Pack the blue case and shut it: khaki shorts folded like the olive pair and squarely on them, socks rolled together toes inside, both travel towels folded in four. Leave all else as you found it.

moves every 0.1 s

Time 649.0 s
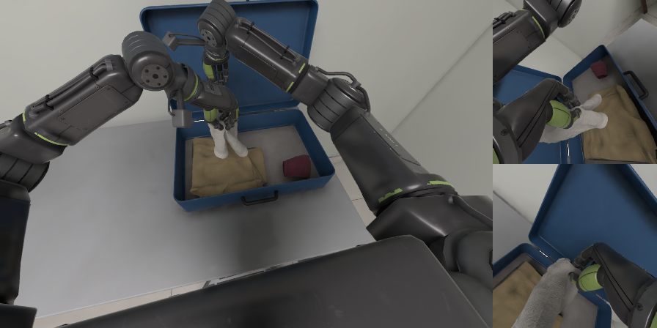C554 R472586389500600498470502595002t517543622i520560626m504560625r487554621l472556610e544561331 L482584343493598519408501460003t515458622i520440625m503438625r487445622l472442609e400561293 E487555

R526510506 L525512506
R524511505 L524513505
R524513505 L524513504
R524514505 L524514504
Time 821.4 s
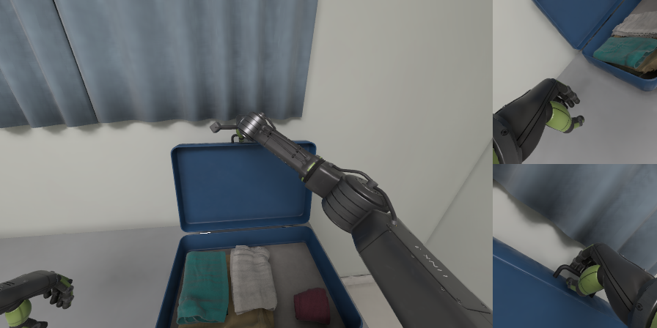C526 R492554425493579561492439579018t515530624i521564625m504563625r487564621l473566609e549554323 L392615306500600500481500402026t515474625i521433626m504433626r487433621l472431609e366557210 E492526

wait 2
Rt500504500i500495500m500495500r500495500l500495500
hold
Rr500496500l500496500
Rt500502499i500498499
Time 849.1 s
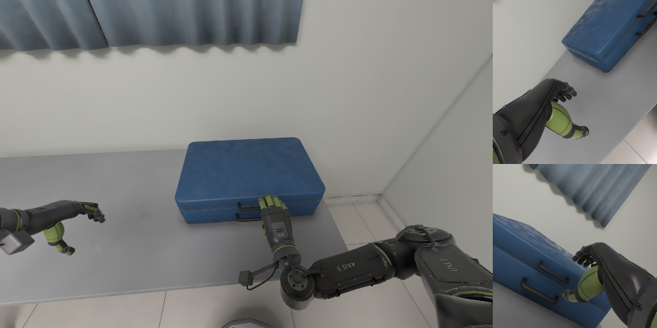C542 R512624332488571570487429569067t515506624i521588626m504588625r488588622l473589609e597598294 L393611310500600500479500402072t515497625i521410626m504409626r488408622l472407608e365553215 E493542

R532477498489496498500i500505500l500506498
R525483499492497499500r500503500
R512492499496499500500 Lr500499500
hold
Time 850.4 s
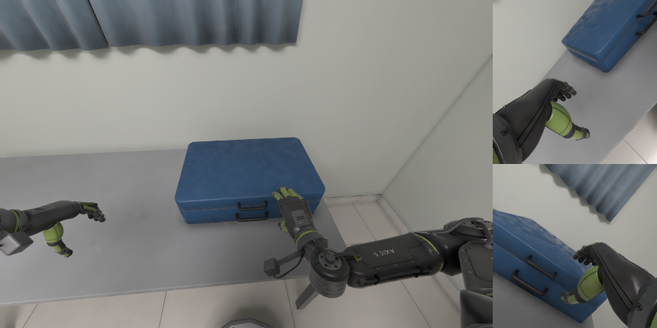C542 R521618332487579560484438577077t515501624i521593626m504593625r488593622l473595607e608586291 L393611310500600500479500402078t515500625i521407626m504406626r487406622l472405607e365553215 E493542

B495500500
B483500500
R502498497 B468499500
R502497493501500500500 B456499500
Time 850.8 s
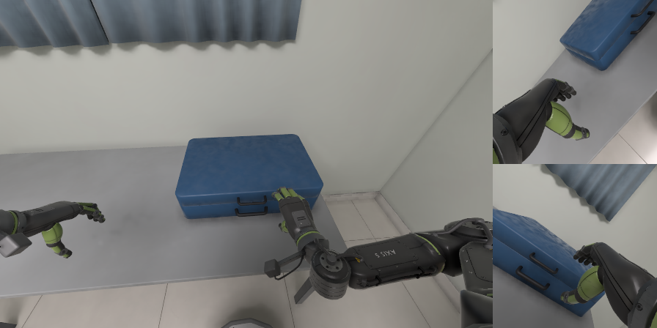C542 R522618330487579560484438577077t515501624i521593626m504593625r488593622l473595607e608586290 L393611308500600499479499402078t515500625i521407626m504406626r487406622l472405607e365552214 E493542

B453499500
B458499499
B472500499
B488500500
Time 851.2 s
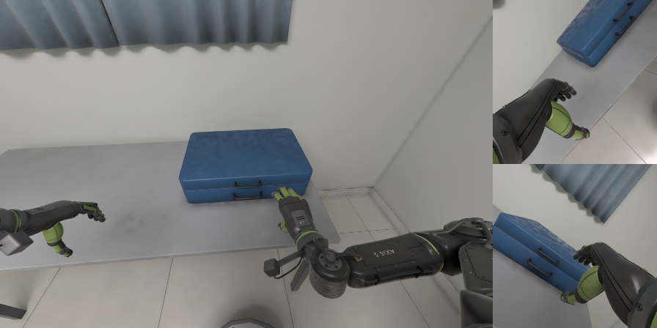C541 R521617334487578561484437576077t515501624i521593626m504593625r488593622l473595607e607587295 L393610311500600501479501402078t515500625i521407626m504406626r487406622l472405607e364553219 E493542

L499503509
hold
hold
hold
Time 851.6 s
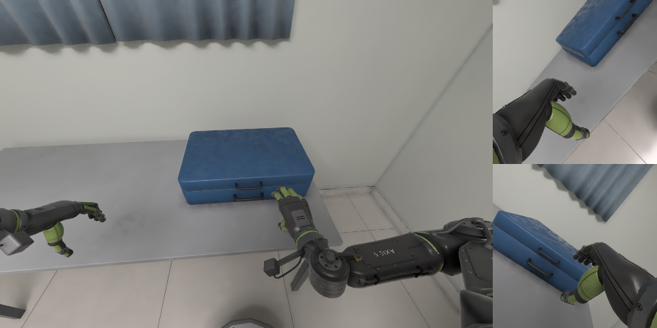C542 R521618332487579560483438577077t515501624i521593626m504593625r488593622l473595607e608586289 L393611309500600499479500402078t515500625i521407626m504406626r487406622l472405607e365553213 E493542

hold
hold
hold
hold
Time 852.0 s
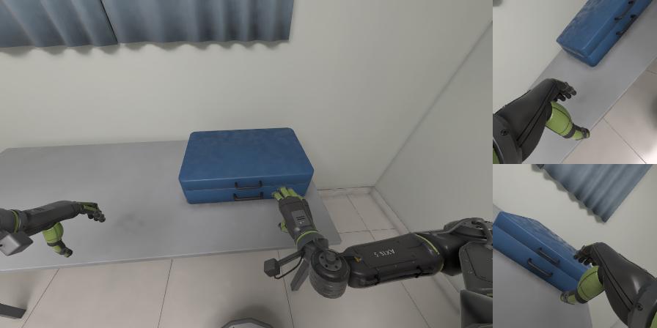C542 R521618332487578561483438577077t515501624i521593626m504593625r488593622l473595607e608586291 L393611310500600500479500402078t515500625i521407626m504406626r487406622l472405607e365553215 E493542

hold
hold
hold
hold
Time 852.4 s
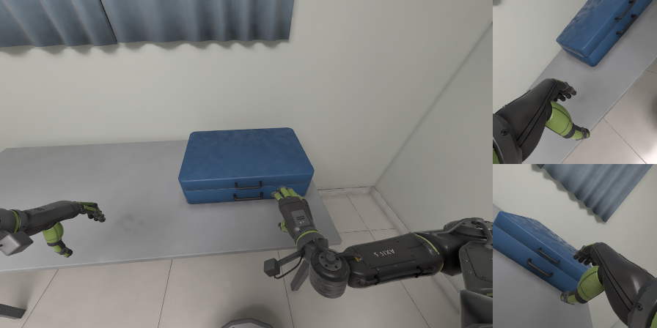C542 R521618332487578561484438577077t515501624i521593626m504593625r488593622l473595607e608586291 L393611310500600500479500402078t515500625i521407626m504406626r487406622l472405607e365553215 E493542

hold
hold
hold
hold
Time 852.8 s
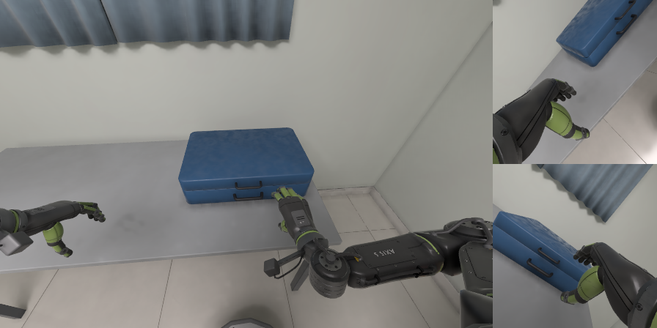C542 R521618332487578561484438577077t515501624i521593626m504593625r488593622l473595607e608586291 L393611310500600500479500402078t515500625i521407626m504406626r487406622l472405607e365553215 E493542

hold
hold
hold
hold
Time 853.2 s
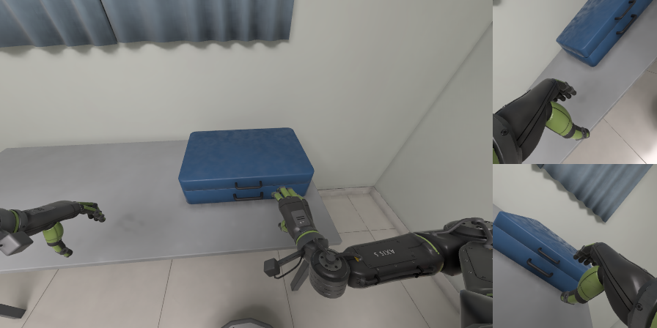C542 R521618332487578561484438577077t515501624i521593626m504593625r488593622l473595607e608586291 L393611310500600500479500402078t515500625i521407626m504406626r487406622l472405607e365553215 E493542

done
